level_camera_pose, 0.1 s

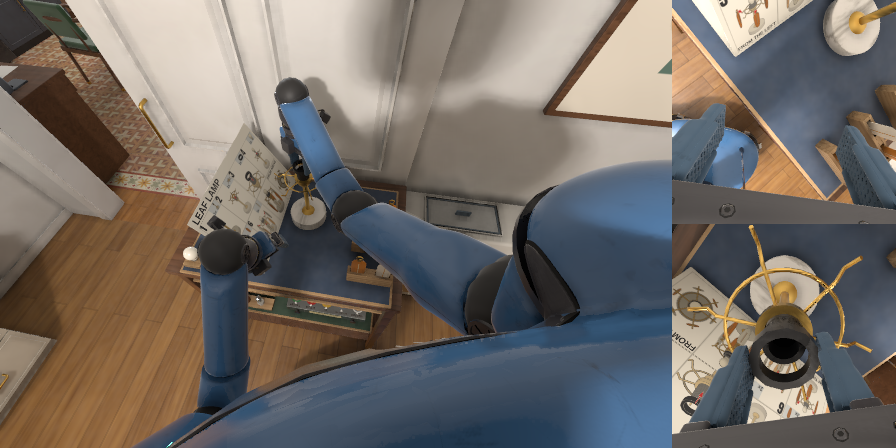R -103 595 595, 0 100 0, 70 1 -71, 53. L -171 602 298, 5 91 42, 81 -28 52, 94. Base. Camera 1757, 0 84 54, 100 0 0
R474649399500600500570501429053 L457650324505591542581472552094 B500500500

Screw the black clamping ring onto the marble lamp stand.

R474651399500600500570501429041
